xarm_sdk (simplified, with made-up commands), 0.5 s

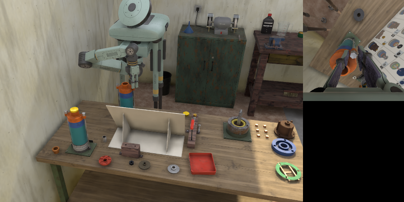R 447 58 288, 0 0 -100, 77 64 0, 25. Base. Camera 1956 509 1142, -83 -18 -53, -21 98 0
arm.set_servo_cartesian([447.1, 57.7, 288.0, -179.9, -0.3, 129.7])
arm.set_gripper_position(175)
base.move(0.0, 0.0, 0.0)

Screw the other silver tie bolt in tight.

arm.set_servo_cartesian([446.4, 55.1, 288.2, -180.0, -0.2, 189.7])
